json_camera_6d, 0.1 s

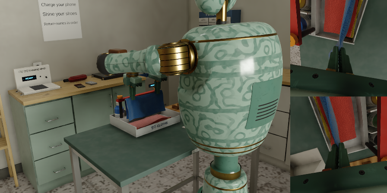R 69 -29 1563, -1 94 34, -58 -28 76, 4. L -68 5 1467, -2 94 34, 58 29 -76, 4. Base. Camera 610, -5 -96 -27
{"right": {"position": [0.069, -0.029, 1.563], "rotation": [-0.811, 0.193, -0.552, -0.585, -0.280, 0.761], "gripper": 0.004}, "left": {"position": [-0.068, 0.005, 1.467], "rotation": [0.814, -0.188, 0.550, 0.581, 0.289, -0.761], "gripper": 0.004}, "base": [0.000, 0.000, 0.000]}

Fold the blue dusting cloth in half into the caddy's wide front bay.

{"right": {"position": [0.075, -0.033, 1.582], "rotation": [-0.811, 0.191, -0.553, -0.584, -0.318, 0.747], "gripper": 0.000}, "left": {"position": [-0.063, 0.001, 1.486], "rotation": [0.810, -0.190, 0.555, 0.585, 0.325, -0.743], "gripper": 0.000}, "base": [0.000, 0.000, 0.000]}
